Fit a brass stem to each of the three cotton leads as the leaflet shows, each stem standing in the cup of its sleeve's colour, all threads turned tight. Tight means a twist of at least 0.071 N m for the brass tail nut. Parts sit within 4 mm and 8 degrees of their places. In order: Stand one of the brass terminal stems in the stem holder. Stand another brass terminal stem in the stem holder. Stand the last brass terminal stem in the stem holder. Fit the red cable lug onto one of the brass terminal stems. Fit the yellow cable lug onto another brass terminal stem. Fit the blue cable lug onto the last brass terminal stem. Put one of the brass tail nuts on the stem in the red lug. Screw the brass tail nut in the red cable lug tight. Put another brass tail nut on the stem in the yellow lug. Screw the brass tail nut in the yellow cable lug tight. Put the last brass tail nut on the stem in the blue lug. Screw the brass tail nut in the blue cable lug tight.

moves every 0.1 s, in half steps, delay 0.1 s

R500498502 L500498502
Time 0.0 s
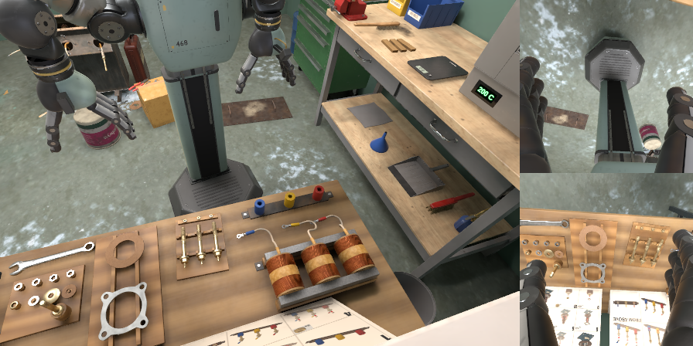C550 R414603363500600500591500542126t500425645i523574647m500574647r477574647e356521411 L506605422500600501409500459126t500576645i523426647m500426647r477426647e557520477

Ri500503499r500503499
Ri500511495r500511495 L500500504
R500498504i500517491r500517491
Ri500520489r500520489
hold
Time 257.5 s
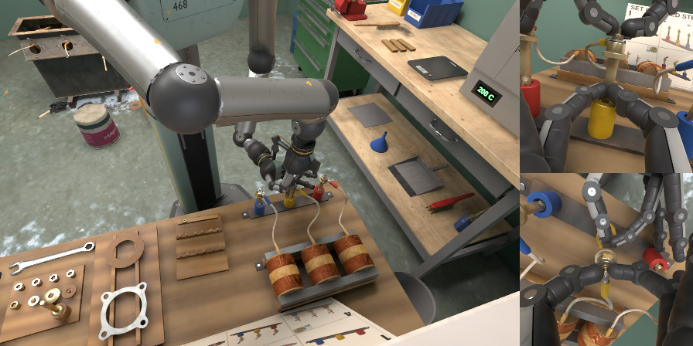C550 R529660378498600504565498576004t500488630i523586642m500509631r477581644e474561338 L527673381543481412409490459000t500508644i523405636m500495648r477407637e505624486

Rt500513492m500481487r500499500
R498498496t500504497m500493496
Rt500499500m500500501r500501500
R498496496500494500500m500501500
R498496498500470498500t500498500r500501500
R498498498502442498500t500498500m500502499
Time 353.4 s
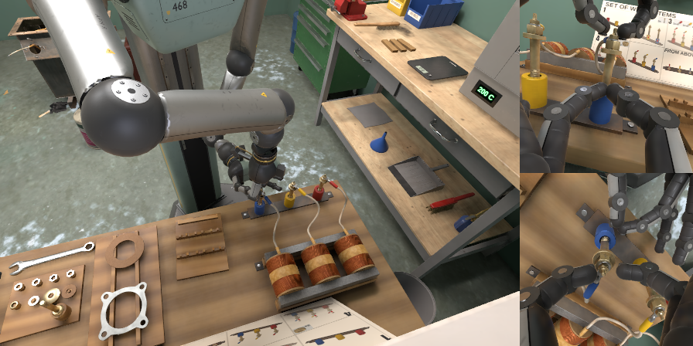C550 R506660372498600504543497590018t500482629i523600631m500517630r477602629e458557324 L500674380543481412410490459000t500508644i523410639m500494647r477410638e487622481

R496454500t500490500m500509500e505452492 L495498514t500517501i500490493m500483500r500490493
R484436495t500488500m500511500e497432484 L495498518t500522501i500489491m500477500r500488491
R463428491t500488502m500511502e474438476 L494500523m500480500
R432436483e453434470 L492500523t500511500
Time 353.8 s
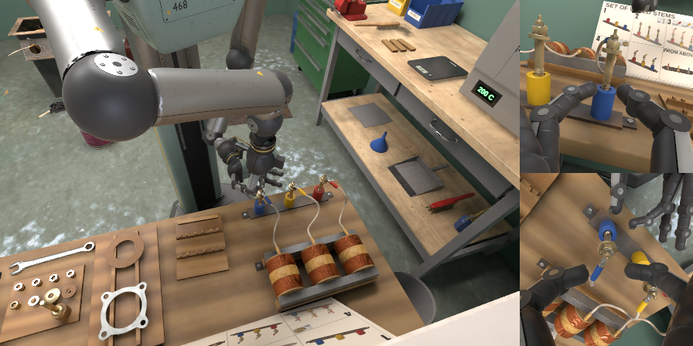C550 R503649371498600504543497590037t500472629i523600631m500527630r477602629e458549322 L500674383543481412410490459027t500523645i523400632m500479647r477400631e486622482

R410444475e431436463 L492498521i500496496m500495500
R402448474 L492498521i500496496
R406454476502500502500t500499500 L492498521e496496520
R416460479 L495500518t500499500m500501500e495496518
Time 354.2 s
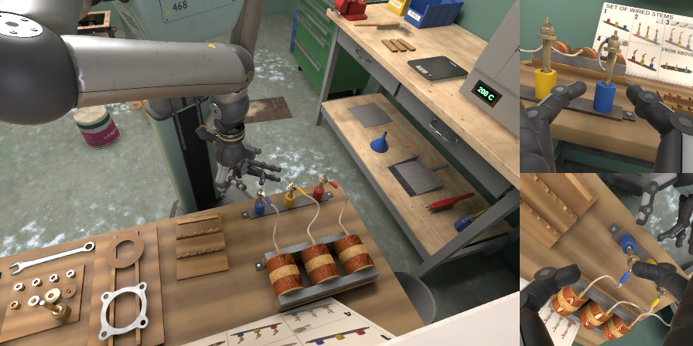C550 R484637365499600504543497590050t500465630i523600631m500532632r477602629e443536315 L498674387543481412410490459042t500531645i523401632m500471647r477398629e486622486

R428464482 L497500518
R441468485 L497500516
R451474490 L497498514
R463482493 L497498512
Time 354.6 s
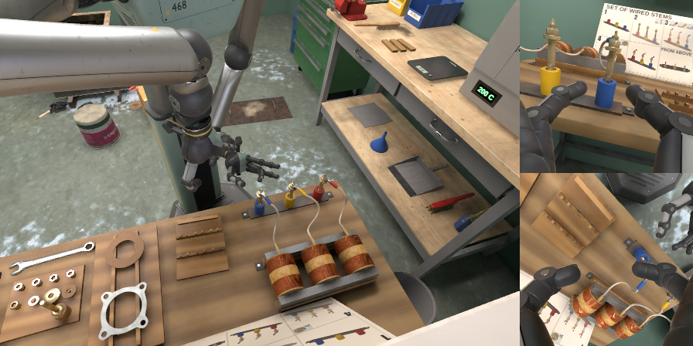C550 R470630361498600504543497590050t500465630i523600631m500532632r477602629e425531311 L497674390543481412410490459040t500530645i523401632m500472647r477398629e485621489

R473488494 L497500510
R488492497
hold
hold
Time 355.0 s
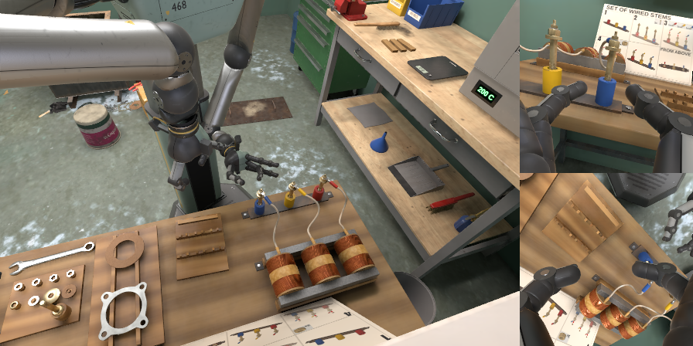C550 R465628359498600504543497590050t500465630i523600631m500532632r477602629e417530310 L497674392543481412409490459040t500530645i523401632m500472647r477398629e484621490

hold
hold
hold
hold
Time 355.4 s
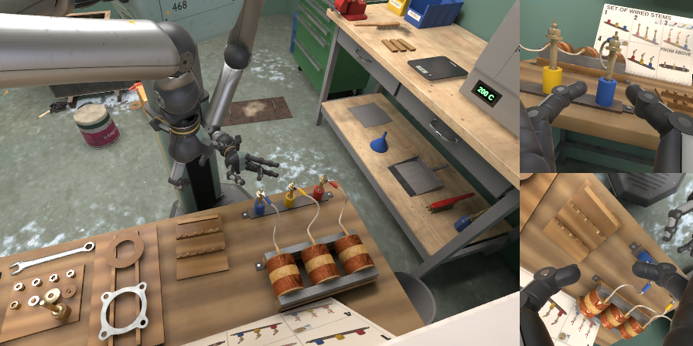C550 R465628359498600504543497590050t500465630i523600631m500532632r477602629e417530310 L497674392543481412410490459040t500530645i523401632m500472647r477398629e484621490

hold
hold
hold
hold
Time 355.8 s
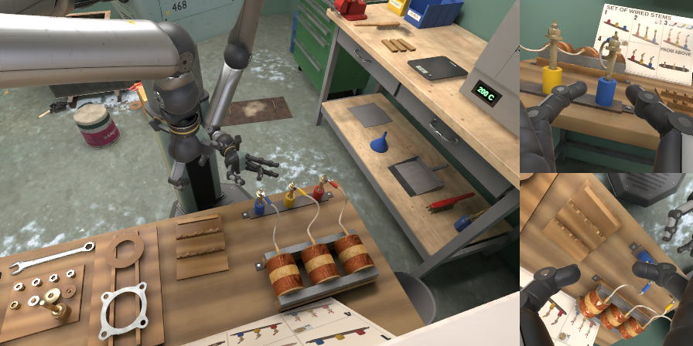C550 R465628359498600504543497590050t500465630i523600631m500532632r477602629e417530310 L497674392543481412410490459040t500530645i523401632m500472647r477398629e484621490

hold
